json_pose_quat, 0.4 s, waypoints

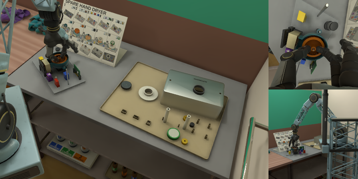R 388 531 931, 3 4 -100, 87 49 5, 15, tips 0 -20 175, 30 95 176, 0 19 177, -30 97 176. Base. Camera 196 -561 1823, 37 59 -72, 89 -44 9
{"arm": {"position": [0.388, 0.531, 0.931], "rotation": [0.004, 0.503, 0.864, 0.026], "gripper": 0.015, "thumb": [0.000, -0.020, 0.175], "index": [0.030, 0.095, 0.176], "middle": [0.000, 0.019, 0.177], "ring": [-0.030, 0.097, 0.176]}, "base": [0.000, 0.000, 0.000]}

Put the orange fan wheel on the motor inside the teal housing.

{"arm": {"position": [0.388, 0.532, 0.947], "rotation": [0.004, 0.504, 0.864, 0.026], "gripper": 0.021, "thumb": [0.000, -0.024, 0.176], "index": [0.030, 0.094, 0.176], "middle": [0.000, 0.021, 0.177]}}
